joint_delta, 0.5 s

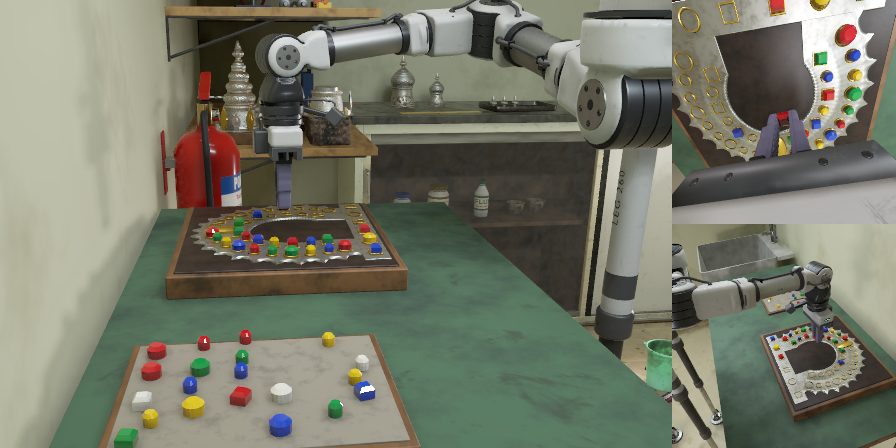R joints 90 104 -95 104 103 -82 11, 634 -305 98, 0 0 -100, -3 100 0, 15. Torso joints 596. Base. Camera 743 753 364, -17 -94 -28, -98 18 1

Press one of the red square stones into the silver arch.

R525476478365491488388485 B500500500
